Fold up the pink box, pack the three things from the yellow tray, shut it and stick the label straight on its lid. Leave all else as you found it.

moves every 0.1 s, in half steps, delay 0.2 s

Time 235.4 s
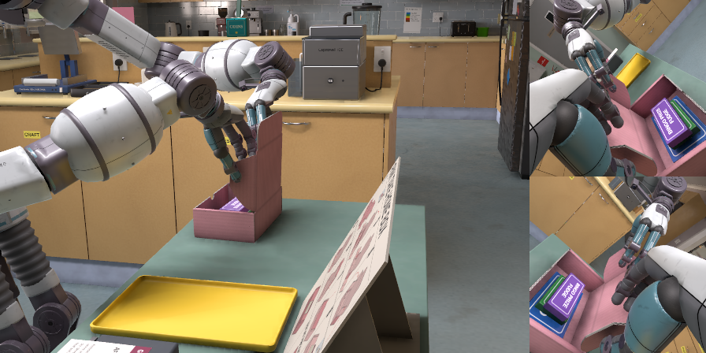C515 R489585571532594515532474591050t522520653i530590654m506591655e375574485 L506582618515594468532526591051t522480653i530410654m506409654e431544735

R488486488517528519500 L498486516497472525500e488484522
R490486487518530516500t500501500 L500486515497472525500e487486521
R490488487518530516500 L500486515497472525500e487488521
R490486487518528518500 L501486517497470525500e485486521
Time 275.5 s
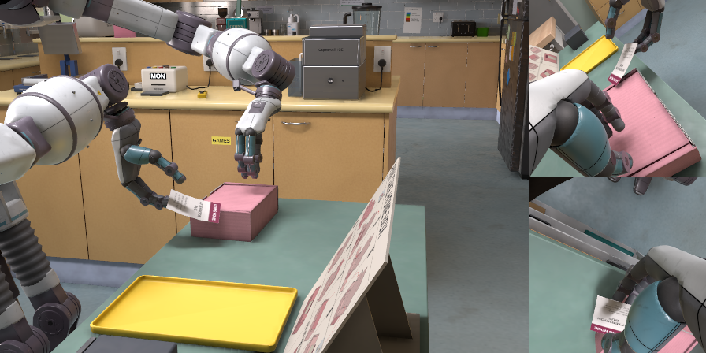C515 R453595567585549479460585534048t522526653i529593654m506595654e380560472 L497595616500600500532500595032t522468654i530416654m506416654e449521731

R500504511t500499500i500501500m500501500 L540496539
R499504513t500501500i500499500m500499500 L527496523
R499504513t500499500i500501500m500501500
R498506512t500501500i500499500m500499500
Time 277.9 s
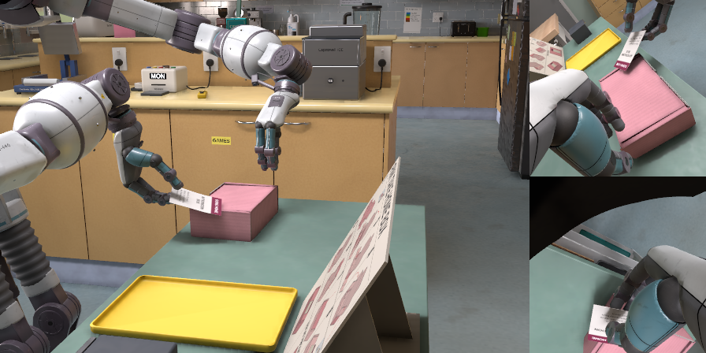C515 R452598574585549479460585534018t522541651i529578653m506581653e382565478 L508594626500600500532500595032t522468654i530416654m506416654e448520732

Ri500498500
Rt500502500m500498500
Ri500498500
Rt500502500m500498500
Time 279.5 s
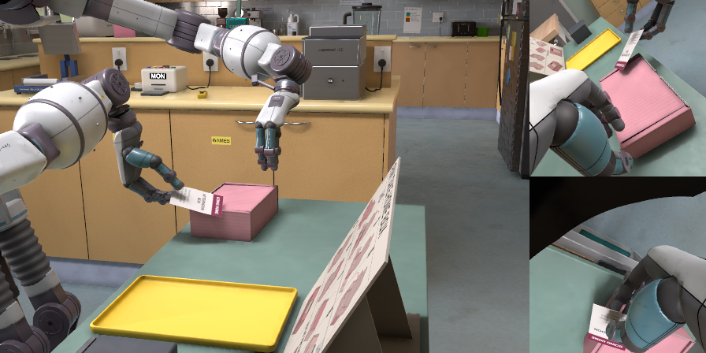C515 R452598574585549479460585534013t521542653i530575654m506575654e382565478 L508594626500600500532500595032t522468654i530416654m506416654e448520732

R501478502
R506458508496502502500
R524458527492508508500m500499499
R541474546488514512500
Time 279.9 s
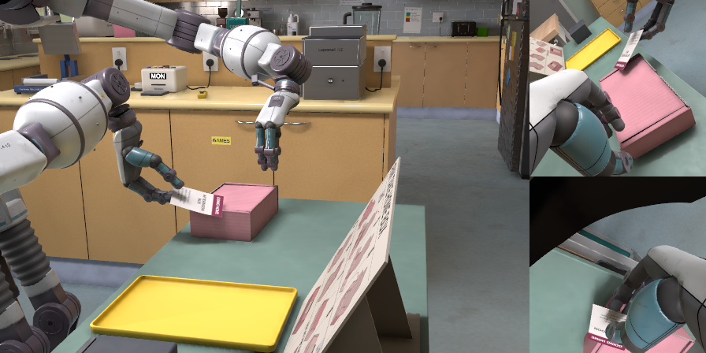C515 R452596574585549479460585534015t521541653i530575654m506576655e383565478 L508594626500600500532500595032t522468654i530416654m506416654e448520732

R553484558482516514500
R555490564480518515500e604512615
R550492562483518516500e611480594
R545494555486516512500e621440566
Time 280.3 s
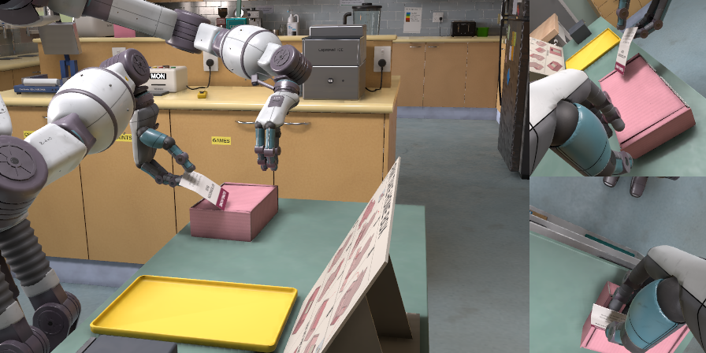C515 R459590582579552469456585530014t521541653i530575654m506575654e400569494 L508594626500600500532500595032t522468654i530416654m506416654e448520732

R546496552486516512500e627412555
R548498553485516515500e623404566
R544502549486514514500m499500500e593422561
R527514532493508509500e549456540
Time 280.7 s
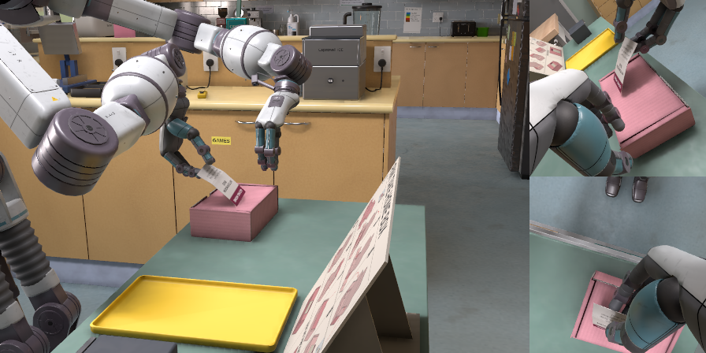C515 R469589593569554452452584526014t521541653i530575654m506575654e425558511 L507594626500600500532500595032t522468654i530416654m506416654e448520732

R510516513498504505500e518482516 L498500501
hold
R499500498
R500500500m501501500
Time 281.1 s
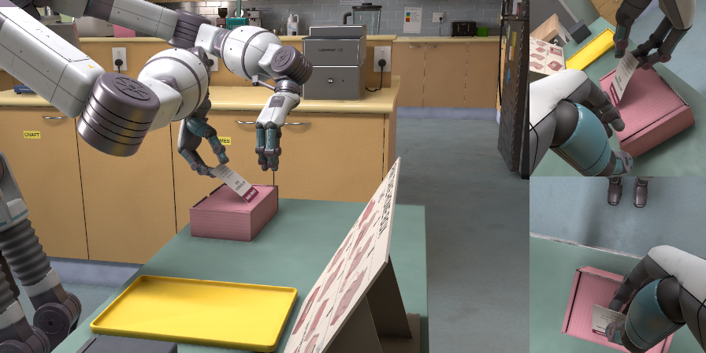C515 R475590600562555444448582523014t521541653i530575654m505575654e438547521 L508594627500600500532500595032t522468654i530416654m506416654e448520732

hold
hold
hold
R498500501
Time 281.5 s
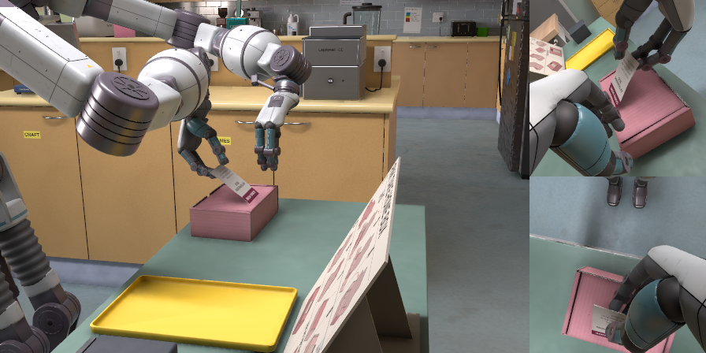C515 R475591600561555444447582523015t521541653i530575654m506576654e438547520 L507594626500600500532500595032t522468654i530416654m506416654e448519732

hold
Rm500499500
hold
hold
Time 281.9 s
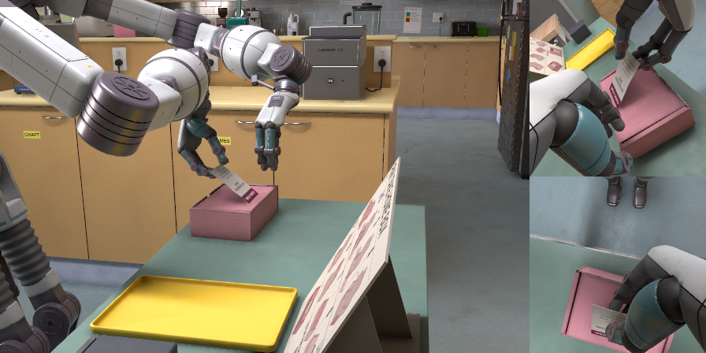C515 R475591600561555444447582523015t521541653i530575654m506576654e438547521 L507594626500600500532500595032t522468654i530416654m506416654e448519732

Re510486498
R501500502e526460494
Re534440492
Re536432492
Re534430494
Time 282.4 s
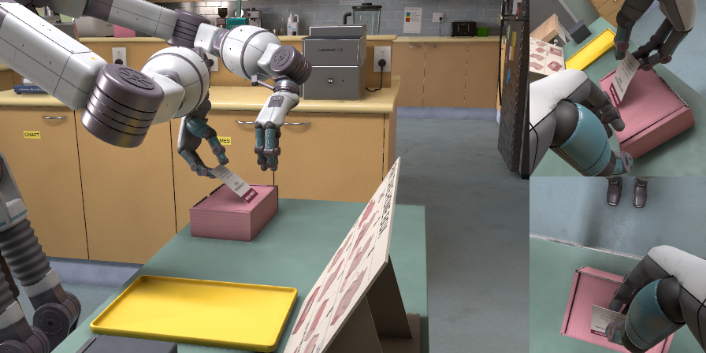C515 R475591600562555444448582523014t521541653i530575654m506575654e441543520 L507594626500600500532500595032t522468654i530416654m506416654e448520732

Re532430498
Re530428500
R500500500e530426505
Re527426508
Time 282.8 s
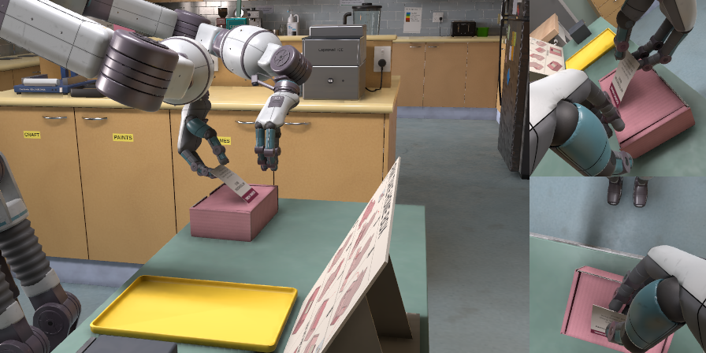C515 R475591600562555444448582523014t521541653i530575654m506575654e448528519 L507594626500600500532500595032t522468654i530416654m506416654e448520732

Re526424511
R499498498e523424514
R497502499e522426517
Rm499501500e520424522
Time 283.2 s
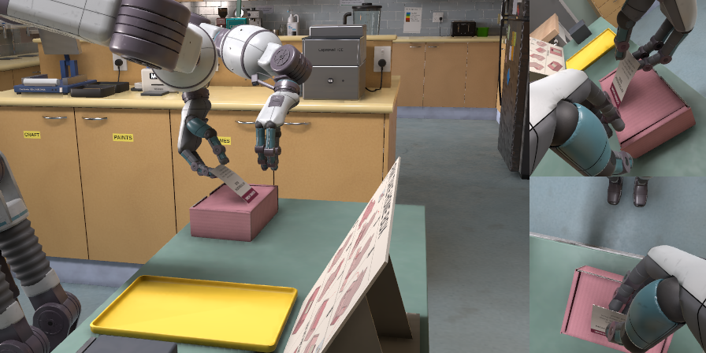C515 R475591600562555444448582523014t521541653i530575654m506575654e454512521 L508594626500600500532500595032t522468654i530416654m506416654e448519732

Re518424527
Rm500501500e517424530
Rm500500501e514424533
R500500500501500502500e511424537
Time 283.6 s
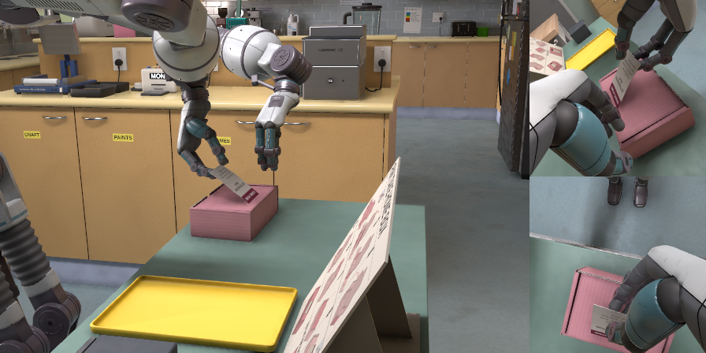C515 R475591600562555444448582523015t521541653i530575654m505576654e459496526 L507594626500600500532500595032t522468654i530416654m506416654e448519732

R500498500e508424540
Re503448529
hold
Rm501499499
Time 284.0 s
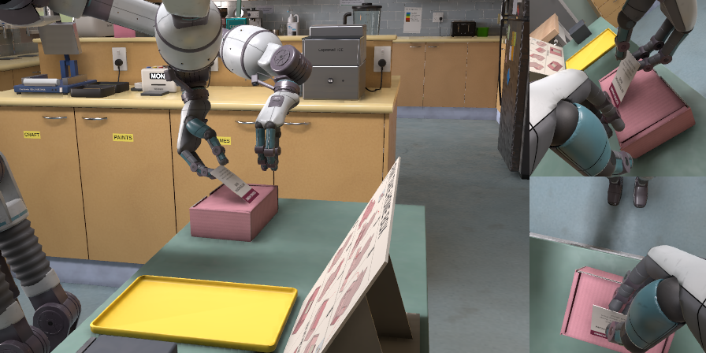C515 R475591600562555444448582523015t521541653i530575654m505576655e461479535 L507594626500600500532500595032t522468654i530416654m506416654e448520732

hold
hold
hold
R496510500e500516496 L491500489
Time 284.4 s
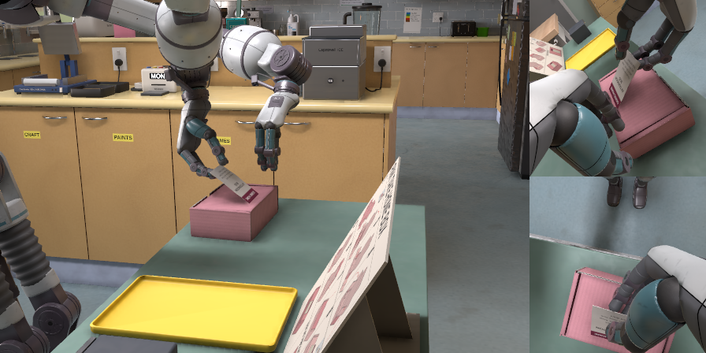C515 R475591600562555444448582523014t521541653i530575654m506575654e462477536 L507594626500600500532500595032t522468654i530416654m506416654e448520732

R492518501e499532492 L484498476501498502500
R492524501m500501500e500540489 L479498470
R496520500e498538490 L481496471
R494520500m499501500e497540488 L478502472
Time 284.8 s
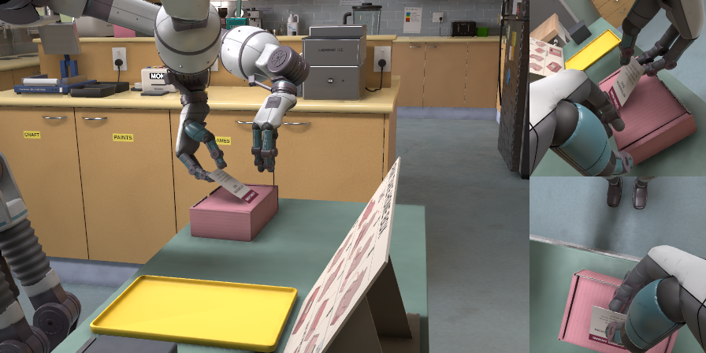C515 R474593601561555444447582523014t521541653i530575654m506575654e461480535 L505594623499600500531500595032t522468654i530416654m506416654e449520732

R496514502e497534488 L481498475
R498516501e495534489 L489498483
R498518501e495536489
R500516500e496534491
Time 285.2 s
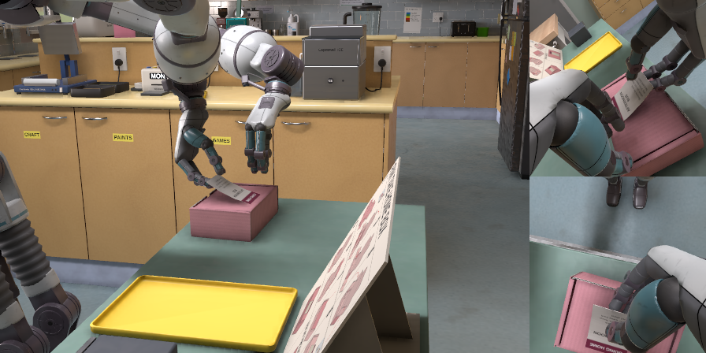C515 R473597601561555444447582523015t521541653i530575654m505576654e461488533 L501593618500600500531500595032t522468654i530416654m506416654e450520730

R498516501e496532491
Re497520493
R502502499m500502501
hold
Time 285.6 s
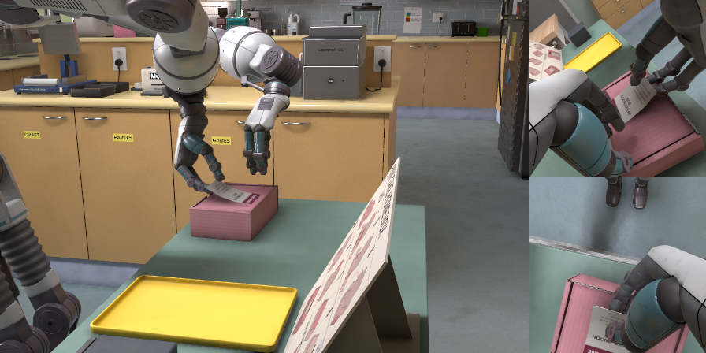C515 R473600601561556444447582523014t521541653i530575654m505574654e460496531 L501594617499600500531500595032t522468654i530416654m506416654e450521730

hold
R502500499m501503501 L488506470e510500487
R504498498 L475510439e519506473
R504496498m500504501 L468514424e521514463
